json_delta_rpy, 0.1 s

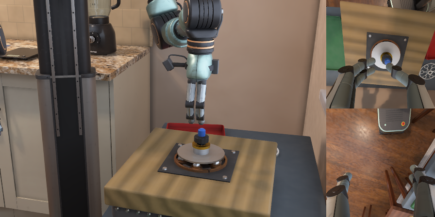R 478 -198 206, 0 0 -100, 0 100 0, 126, tips 0 -75 146, 12 74 147, -12 74 147. L 524 330 230, 0 0 -100, -92 40 0, 23, tips 0 21 145, 12 -19 147, -12 -19 147. Base. Camera 1406 94 561, -93 16 -33, 17 99 1

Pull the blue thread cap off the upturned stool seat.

{"right": {"position": {"x": 0.3, "y": 0.6, "z": 0.0}}, "left": {"position": {"x": -1.2, "y": 1.8, "z": -0.8}, "rotation": {"roll": 0.1, "pitch": 0.0, "yaw": -1.3}, "grip": 0.19, "thumb": {"thumb_x": 0.0, "thumb_y": 1.2, "thumb_z": -0.7}}}
